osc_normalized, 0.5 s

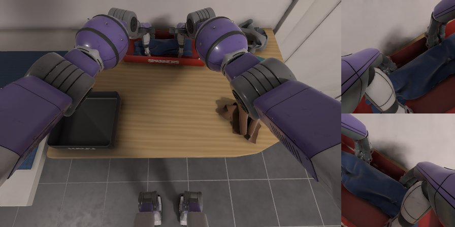R 683 -33 29, -1 16 -99, 100 10 0, 76, tips 15 1 125, 21 92 125, 4 92 125, -12 93 122. L 689 86 25, -2 -15 -99, -99 11 0, 76, tips 15 -1 124, 21 -92 125, 4 -93 125, -12 -93 122. Base. Head 0 66. Camera 139 0 559, 41 0 -91, 0 -100 0

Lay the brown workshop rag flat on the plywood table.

[-0.014, -0.001, 0.179, 0.000, 0.000, 0.000, -0.59, 0.000, 0.000, 0.000, 0.000, 0.000, 0.000, 0.000, 0.000, 0.000, 0.000, 0.000, 0.000, -0.009, 0.003, 0.180, 0.000, 0.000, 0.000, -0.59, 0.000, 0.000, 0.000, 0.000, 0.000, 0.000, 0.000, 0.000, 0.000, 0.000, 0.000, 0.000, 0.000, 0.000, 0.000, 0.000, 0.000]
